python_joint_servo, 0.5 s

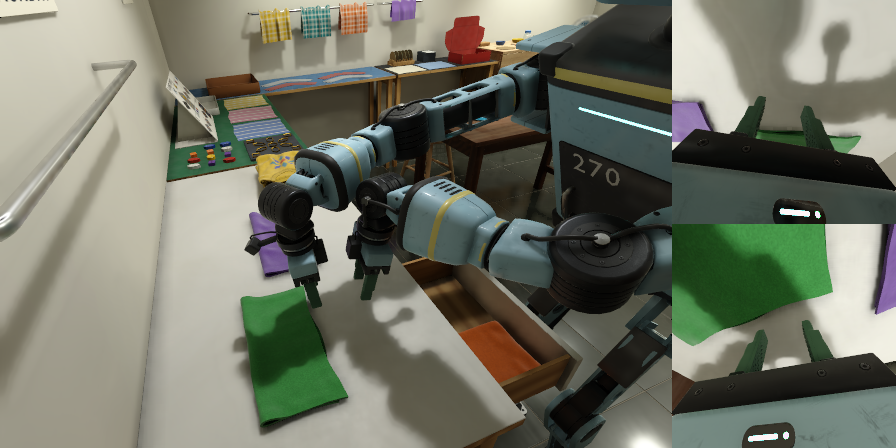R joints 103 9 -86 36 87 -89 -144, 640 -153 845, -14 3 -99, -16 -99 -1, 50. L joints 95 -14 -80 54 57 -85 58, 540 -137 843, 17 -3 -98, 15 99 -1, 51. Torso joints 426. Base. Camera 739 343 1349, -25 -79 -56, -94 33 -5
right.servo_j([1.802, 0.152, -1.496, 0.628, 1.511, -1.547, -2.512])
right.gripper.move(0.050)
left.servo_j([1.653, -0.251, -1.391, 0.941, 0.996, -1.480, 1.014])
left.gripper.move(0.051)
torso.move(0.426)
base.move(0.000, 0.000, 0.000)

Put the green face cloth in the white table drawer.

right.servo_j([1.801, 0.138, -1.495, 0.594, 1.512, -1.546, -2.531])
left.servo_j([1.653, -0.258, -1.391, 0.922, 0.998, -1.475, 1.004])
base.move(0.045, -0.017, 0.065)
